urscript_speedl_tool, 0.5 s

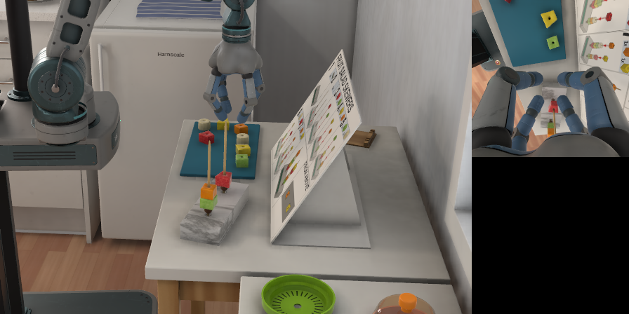R 9 642 1565, -1 100 -1, 53 0 -85, 40, tips 0 -29 158, 29 0 158, 0 29 158, -29 0 157. Base. Camera 810, 1 43 90, 100 -2 0

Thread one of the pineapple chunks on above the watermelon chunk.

speedl(in_tool([0.130, -0.137, 0.146, 0.01, -0.01, 0.58]), a=5)
rq_move(192)
set_thumb([0.000, 0.000, 0.000])
set_index([0.000, 0.000, 0.000])
set_middle([0.000, 0.000, 0.000])
set_ring([0.000, 0.000, 0.000])
set_base([0.000, 0.000, 0.000])
